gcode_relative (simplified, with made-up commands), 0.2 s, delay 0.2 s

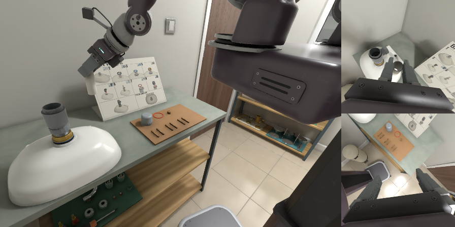R 318 -139 419, 26 35 -90, 94 -31 15, 94. L 363 483 317, 38 66 -65, 87 -49 1, 27. Camera -181 443 458, 78 -37 -50, -39 -92 6

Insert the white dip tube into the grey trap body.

T2 G91 G1 X-16.8 Y38.1 Z0.7 A-0.1 B0.4 C2.2 S17.2
